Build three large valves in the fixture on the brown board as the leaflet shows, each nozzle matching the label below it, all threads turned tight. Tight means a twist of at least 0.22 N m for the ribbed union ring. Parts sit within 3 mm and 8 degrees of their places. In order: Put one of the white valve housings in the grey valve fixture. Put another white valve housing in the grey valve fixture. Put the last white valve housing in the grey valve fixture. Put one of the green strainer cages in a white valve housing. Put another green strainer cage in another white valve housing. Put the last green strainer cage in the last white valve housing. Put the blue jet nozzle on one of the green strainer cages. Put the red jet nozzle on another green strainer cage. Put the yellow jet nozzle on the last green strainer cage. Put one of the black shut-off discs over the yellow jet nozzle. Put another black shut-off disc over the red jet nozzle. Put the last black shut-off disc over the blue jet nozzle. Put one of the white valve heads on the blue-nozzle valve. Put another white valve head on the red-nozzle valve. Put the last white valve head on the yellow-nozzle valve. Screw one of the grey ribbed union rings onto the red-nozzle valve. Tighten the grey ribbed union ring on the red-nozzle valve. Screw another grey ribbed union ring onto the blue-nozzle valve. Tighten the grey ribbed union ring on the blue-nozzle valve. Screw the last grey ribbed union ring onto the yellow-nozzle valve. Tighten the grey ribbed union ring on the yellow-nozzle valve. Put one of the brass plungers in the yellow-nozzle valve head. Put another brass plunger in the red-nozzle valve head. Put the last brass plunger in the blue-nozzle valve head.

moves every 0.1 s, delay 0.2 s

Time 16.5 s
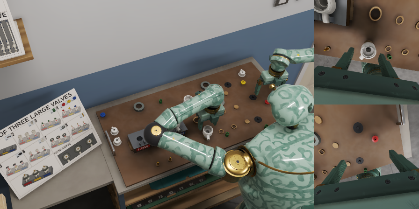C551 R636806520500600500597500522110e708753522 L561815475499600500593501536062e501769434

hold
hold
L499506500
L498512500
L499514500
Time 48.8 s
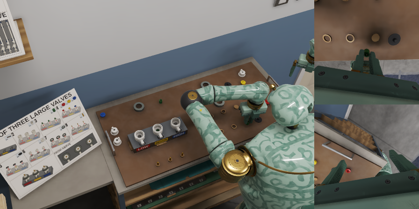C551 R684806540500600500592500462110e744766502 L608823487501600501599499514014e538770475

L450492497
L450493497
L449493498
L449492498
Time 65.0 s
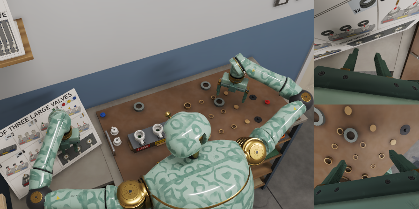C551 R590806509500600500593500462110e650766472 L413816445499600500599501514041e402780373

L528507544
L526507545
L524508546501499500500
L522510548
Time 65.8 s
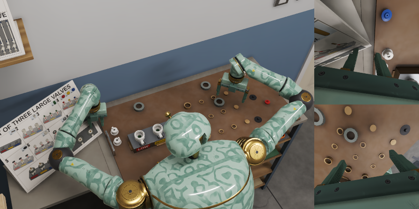C551 R590806509500600500593500462110e650766472 L435823484500600499599500516041e413781414

L498504505499500500500 B500500500
hold
L499504504
hold
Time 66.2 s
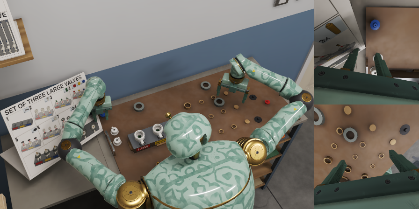C551 R590806509500600500593500462110e650766472 L439822490499600496598501518041e419780423

hold
hold
L498502501
L499501500
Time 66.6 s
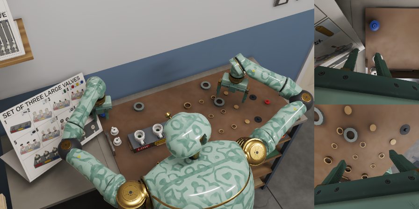C551 R590806509500600500593500462110e650766472 L439822490499600496598501518041e419780423

L499501500
L499501500
R500499500
L499500499501501499460
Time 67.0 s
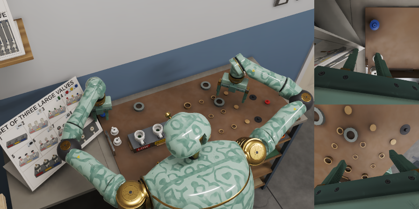C551 R590806509500600500593500462110e650766472 L439822490500600497599501517041e419780423

L501499499501498500460
L505499500502493501476
L505499502504489502500
L503500502505485502500
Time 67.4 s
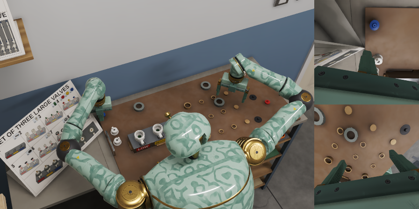C551 R590806509500600500593500462110e650766472 L439822490500600498598501519000e419780422

L500500502505482502500
L497501503505482502500
L496501505505482502500
L494501506506482503500
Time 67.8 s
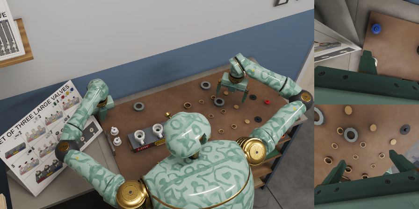C551 R590806509500600500593500462110e650766472 L440822491496600505591502542000e418779421

L494502506506482503500
L493502507505482502500
L494501506504485502500
L496501504504489502500
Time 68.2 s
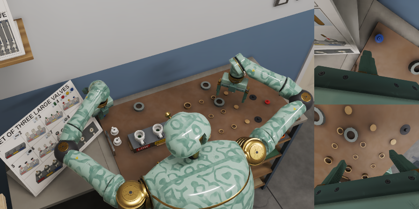C551 R590806509500600500593500462110e650766472 L438823494490599511576500565000e417779420

L498501502502493501500
L499500500501497500500
hold
hold
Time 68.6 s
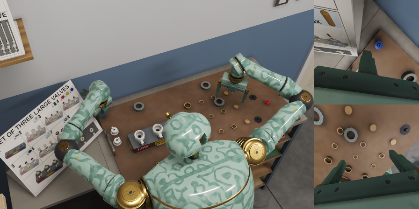C551 R590806509500600500593500462110e650766472 L436824496486598513565499576000e417778421

hold
L500500498
L498500497
L497499495
L497499495
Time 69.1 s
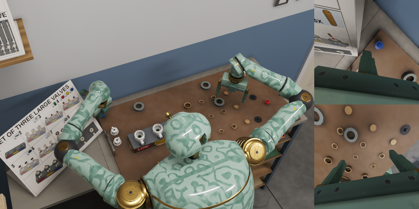C551 R590806509500600500593500462110e650766472 L436824495486598514566499576000e417778420

L497499495
L497500495
L498500495
L499500494500501500500
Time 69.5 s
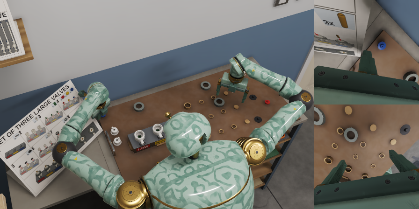C551 R590806509500600500593500462110e650766472 L434824494486598514566498576000e416778419

L500499494
L500499494500501500500
L500499494500501500500
L500500493500502500500
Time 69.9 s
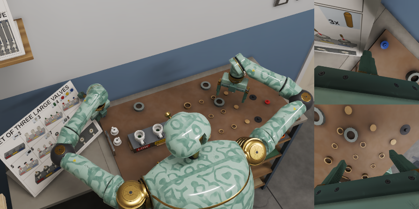C551 R590806509500600500593500462110e650766472 L434824491487598514566498575000e414779417

L500500493
L499500494499501500500
L499500494499501500500
L500499494500501500500
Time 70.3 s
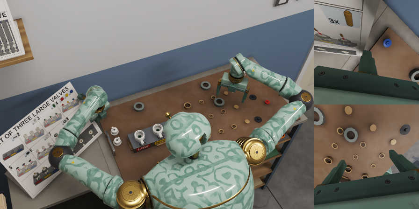C551 R590806509500600500593500462110e650766472 L434824489487598514568498573000e413779414

L500499494500501500500
L500499493500501500500
L500500493500501500500
L500500494500501500500
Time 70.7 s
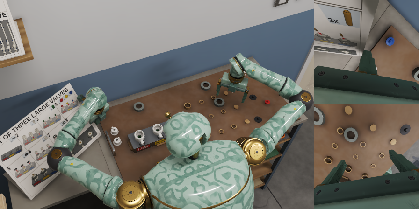C551 R590806509500600500593500462110e650766472 L434824487487598514569499572000e412779412

L500500494500502500500
L500499494
L500499494500501500500
L500499494
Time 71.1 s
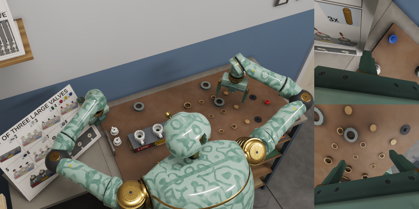C551 R590806509500600500593500462110e650766472 L434824484487598515571498571000e411779410

L500500493499501500500
L500500493
L499500494500501500500
L499499494500502500500
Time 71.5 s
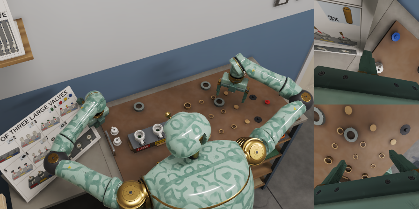C551 R590806509500600500593500462110e650766472 L434824481488598514572499570000e410779408

L500499494
L500499494500501500500
L500500494500501500500
L500500493500501500500
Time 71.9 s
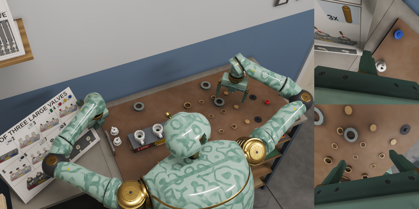C551 R590806509500600500593500462110e650766472 L434824479488598515573499568000e409779406

L500500495500501500500
hold
hold
L506497503
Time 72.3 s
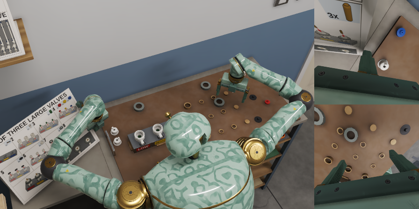C551 R590806509500600500593500462110e650766472 L433824477488598515574498567000e408779404

L514495509
L521493517e511498523
L524493523500500500540
L522494529498501498540
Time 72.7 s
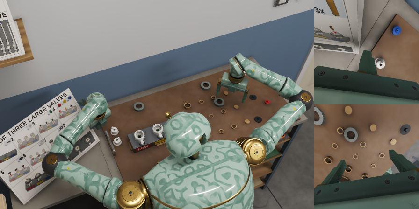C551 R590806509500600500593500462110e649766472 L437823480488598515574499567000e409778407

L518496534495501496533
L507501536494501495500
L496505535494502495500
L487509529494501495500
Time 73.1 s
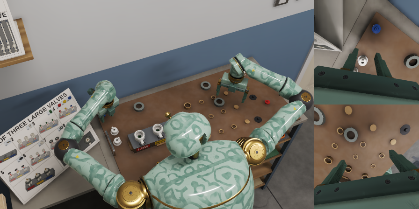C551 R590806509500600500593500462110e649766472 L446821493492599509575500566042e418776421

L483510521495501496500
L484509512497501497500
L488506506
L493503502500500500500
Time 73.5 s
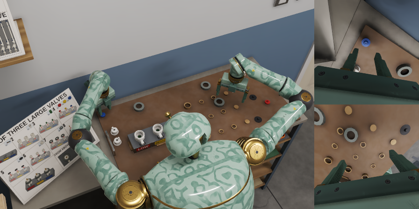C551 R590806509500600500593500462110e649766472 L441825505499600500576501565042e428778433

hold
hold
hold
L498508500
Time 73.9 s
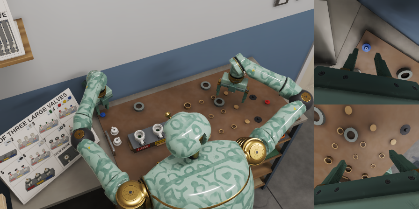C551 R590806509500600500593500462110e650766472 L438826506500600499576500565042e430779434

L497516500
L498517500
L499512500501500500500
L500508499
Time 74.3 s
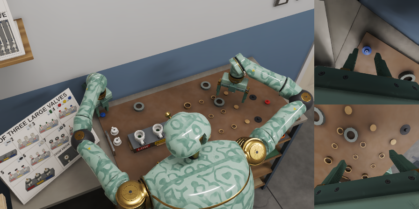C551 R590806509500600500593500462110e650766472 L437831506500600499576501565042e430781434

L500505499
hold
hold
hold
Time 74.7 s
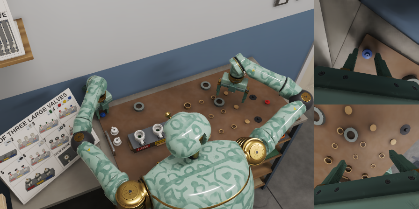C551 R590806509500600500593500462110e650766472 L437834506500600500576500565042e430784434

L500499500500500500460
L500499500500500500460
L501499499500500500475
hold
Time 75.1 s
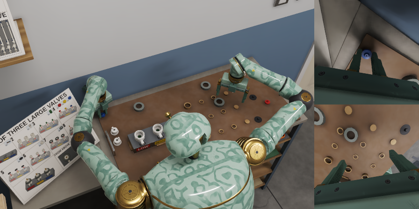C551 R590806509500600500593500462110e650766472 L437834506500600500576500565024e430784434

hold
hold
L500500500
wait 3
L501489499
L504480498
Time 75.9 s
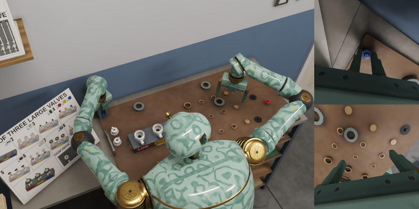C551 R590806509500600500593500462110e650766472 L437834506500600500576500565023e430784434

L519479495500501500500
L536484491
L546486489500501500500
L549488488499502500500
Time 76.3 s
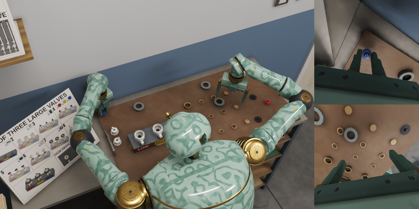C551 R590806509500600500593500462110e650766472 L441828505500600500576500565023e429781433

L551488487
L552489487500502499500
L551490487
L551491488
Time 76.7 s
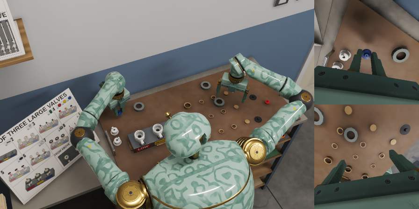C551 R590806509500600500593500462110e650766472 L462823500499600500578501563023e431776435

L552491488499501500500e520491513
L552491487499502500500
L551491487500502499500
L551492488500502499500
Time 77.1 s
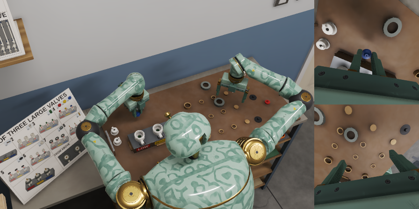C551 R590806509500600500593500462110e649766472 L484819495500600500579500562023e438771439

L551493488
L551494488500502500500
L546495488e531494511
L539496490e526497508
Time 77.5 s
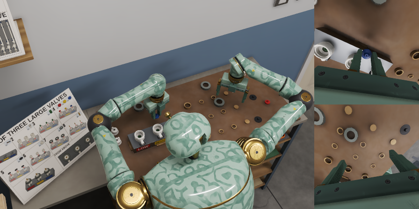C551 R590806509500600500593500462110e649766472 L506816489500600500580500560023e449766444

L528498493500501499500
L518499496
L509500498
hold
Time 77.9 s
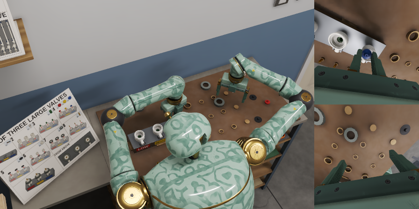C551 R590806509500600500593500462110e649766472 L523814485500600500581500558023e461764448

hold
hold
hold
L500502498
L500504497
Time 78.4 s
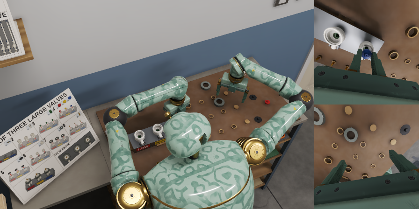C551 R590806509500600500593500462110e650766472 L525815485500600500582500558023e462764448

L500506498
L500506499
L500505499
L500503499
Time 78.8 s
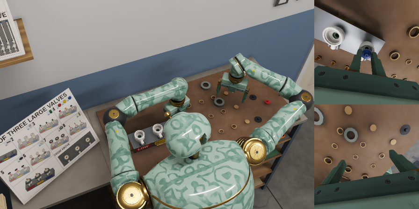C551 R590806509500600500593500462110e650766472 L525816484500600500581500558023e462765448

hold
hold
hold
L500500499500500500511
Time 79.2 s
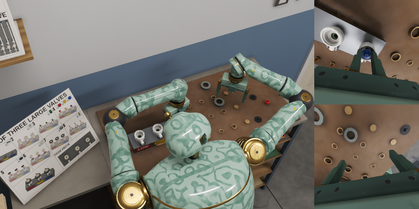C551 R590806509500600500593500462110e650766472 L525818484500600500582500558023e461766448

hold
hold
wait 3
R508495502500502500460 L498490499
R518492505500505500460 L494481497
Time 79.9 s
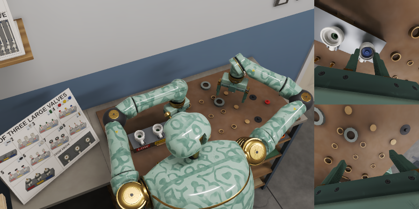C551 R590806509500600500593500462110e650766472 L525818484500600500582500558034e461766448

R531497508500508500460 L482478490
R541505511501511500465 L470479484e471487487
R546511513501512499500 L461482481e462490482
R548515514500512499500 L456487479500500501500e458493478
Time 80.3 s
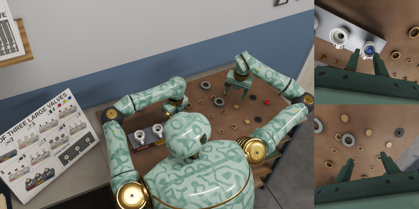C551 R597804511500600499590500456068e652768469 L522812482500600500581500558034e458761446

R548518514500512499500 L454490478e458495475
R548520514500513499500 L454492477e458498472
R548522513500513499500 L454494477
R547522513501513499500 L454496477
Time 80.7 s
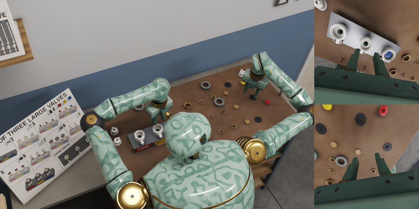C551 R615809516499600500582500442042e659776462 L506806475500600501582499558034e440758437

R543520512501511499500 L453497477
R536517510501510499500 L453498477
R527513508501507499500 L453499477e468510461
R518508506501505500500 L453499477
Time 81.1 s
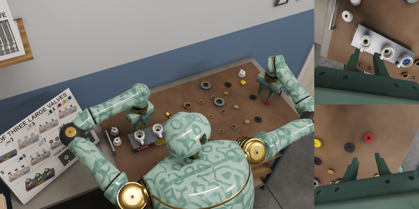C551 R635819522500600500569500428042e661782457 L486804466500600501582499558034e424758423

R509504502 L453500477
L454501477
R500499500500500499500 L454501477
L454502477
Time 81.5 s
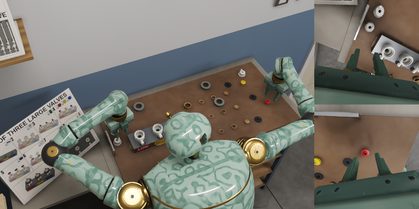C551 R646824525499600500562501422042e662782456 L463803455500600501582499558034e411762405

L453503477
L454503477
L458503479
L464503482
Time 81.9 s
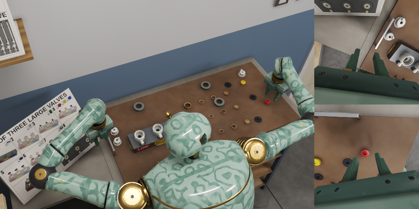C551 R646824525500600500562500422042e662782456 L446804447500600501582499558034e404767386

L474503487
L483502492
L491501496
hold
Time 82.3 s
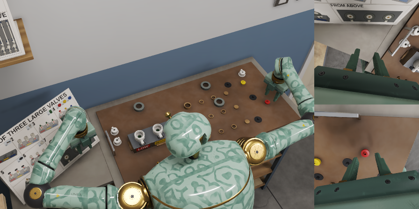C551 R646824525500600500562500422042e662782456 L428806439500600500582500558034e403771373

hold
hold
R497504501
R495508502
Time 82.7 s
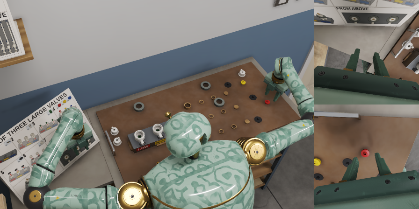C551 R646824525500600500562500422042e662782456 L425806438500600500581500558034e402771371

R496514501
R499518500
R500517499
R500513499
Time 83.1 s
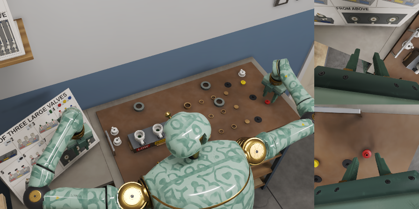C551 R644829526500600500562500422042e661782456 L425806438500600500581500558034e402771372

R500508500
R500505500
hold
hold
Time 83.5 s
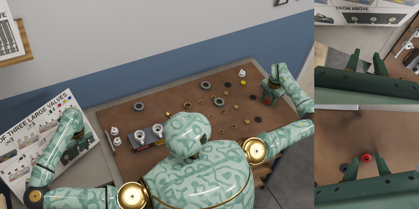C551 R644834526500600500562500422042e662783456 L425806438500600500581500558034e403771372

hold
R500500500500500500460
R500500500500500500460
R500499499500500500475
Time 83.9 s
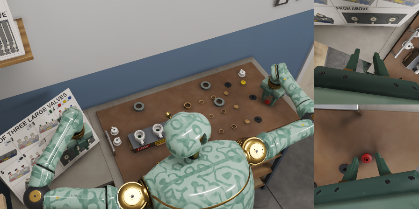C551 R644834526500600500562500422037e662783456 L425806438500600500581500558034e403771372

R500499499
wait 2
R500490499
R496481498
R481482492
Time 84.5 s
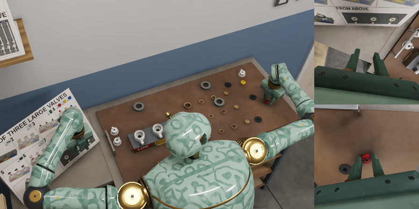C551 R644834526500600500562500421024e662783456 L425806438500600500581500558034e403771372

R464487486
R455490483
R452490482
R451492480
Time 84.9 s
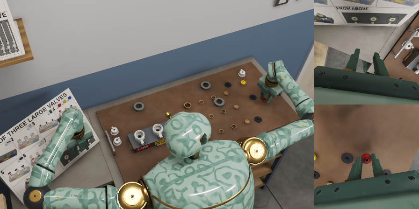C551 R636828523501600500562500421024e662782456 L425806438500600500581500558034e402771372

R451492480
R451492481
R451493481
R450493481e487483519 Le499500500
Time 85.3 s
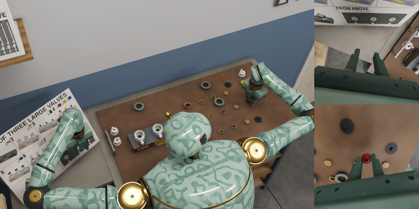C551 R615824515501600501562500421024e660779459 L425806438500600500581500558034e402771372

R450493480e482480521
R450492480e481479522
R450493480e476481525
R450494480499500502500e471479525
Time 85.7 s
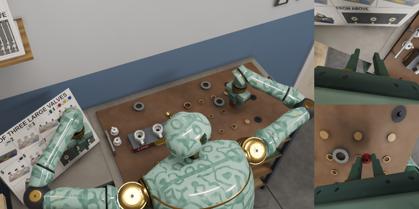C551 R594821507501600501562500421024e654772468 L425806438500600500581500558034e402771372

R450494480e468480525
R450493480
R450494481
R450495481
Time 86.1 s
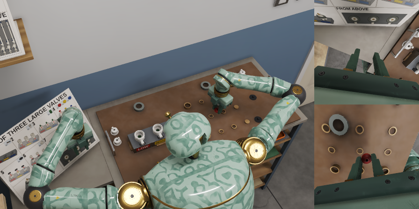C551 R572818499501600500562500421024e641763479 L425806438500600500581500558034e402772372

R450494480
R450494480
R450494480
R450495480
